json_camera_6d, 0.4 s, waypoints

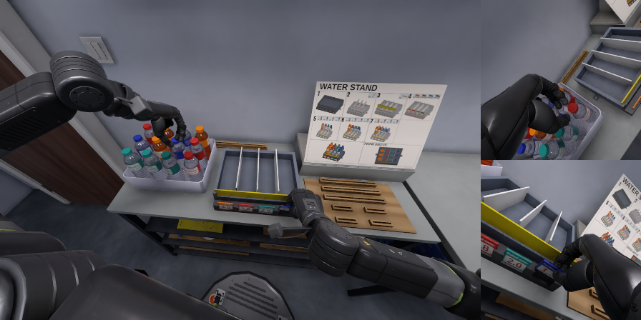R 166 151 530, 0 42 91, 10 -90 42, 0, tips 15 38 124, 23 53 125, 6 52 125, -10 42 56, -22 41 51. L -187 -57 468, 2 67 74, -51 64 -57, 15, tips 15 -32 125, 24 -62 125, 7 -62 126, -10 -40 66, -21 -39 59. Base. Head 19 45. Camera 587, -2 -67 -74
{"right": {"position": [0.166, 0.151, 0.530], "rotation": [-0.995, -0.096, 0.040, 0.104, -0.901, 0.422], "gripper": 0.000, "thumb": [0.015, 0.038, 0.124], "index": [0.023, 0.053, 0.125], "middle": [0.006, 0.052, 0.125], "ring": [-0.010, 0.042, 0.056], "little": [-0.022, 0.041, 0.051]}, "left": {"position": [-0.187, -0.057, 0.468], "rotation": [0.862, 0.364, -0.354, -0.507, 0.643, -0.574], "gripper": 0.015, "thumb": [0.015, -0.032, 0.125], "index": [0.024, -0.062, 0.125], "middle": [0.007, -0.062, 0.126], "ring": [-0.010, -0.040, 0.066], "little": [-0.021, -0.039, 0.059]}, "base": [0.000, 0.000, 0.000], "head": [0.326, 0.783]}

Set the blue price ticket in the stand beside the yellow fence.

{"right": {"position": [0.168, 0.151, 0.530], "rotation": [-0.995, -0.096, 0.040, 0.104, -0.901, 0.422], "gripper": 0.000, "thumb": [0.016, 0.050, 0.119], "index": [0.022, 0.048, 0.123], "middle": [0.005, 0.047, 0.122], "ring": [-0.011, 0.042, 0.057], "little": [-0.021, 0.041, 0.051]}, "left": {"position": [-0.187, -0.057, 0.468], "rotation": [0.862, 0.365, -0.353, -0.507, 0.643, -0.574], "gripper": 0.015, "thumb": [0.015, -0.032, 0.125], "index": [0.024, -0.062, 0.125], "middle": [0.006, -0.062, 0.126], "ring": [-0.010, -0.040, 0.066], "little": [-0.022, -0.039, 0.059]}, "base": [0.000, 0.000, 0.000], "head": [0.320, 0.775]}
